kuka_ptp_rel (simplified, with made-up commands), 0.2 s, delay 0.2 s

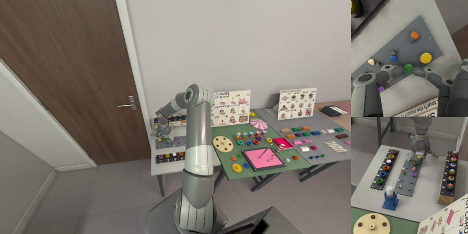R joints 42 48 33 101 -51 49 -27, 593 -158 22, 0 -1 -100, 90 43 0, 18, tips 0 -24 159, 30 124 158, 0 17 161, -30 122 160. Torso joints 747. Camera 11 111 825, 64 -41 -66, -54 -84 0

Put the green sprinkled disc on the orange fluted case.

PTP_REL {A1 1.78, A2 -2.87, A3 0.96, A4 2.54, A5 1.12, A6 0.23, A7 -1.04}
GRIP(14.1)
SET_thumb({thumb_x 0.0, thumb_y 1.4, thumb_z -0.4})
SET_index({index_x 0.0, index_y -1.6, index_z 1.0})
SET_ring({ring_x 0.0, ring_y -1.1, ring_z 0.8})
